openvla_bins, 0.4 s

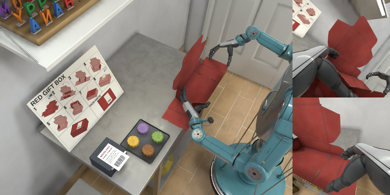R 409 -206 1473, -31 92 26, -86 -39 35, 90, tips 16 -5 124, 21 99 126, 4 100 125. L 252 -8 1321, 49 -65 58, 85 51 -14, 96, tips 15 22 117, 21 -116 118, 5 -116 119. Base. Camera 1116, 0 -60 -80

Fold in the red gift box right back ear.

130 127 132 127 126 132 239 128 128 128 128 128 128 128 128 128 128 128 128 128 128 128 255 128 128 128 128 128 128 128 128 128 128 128 128
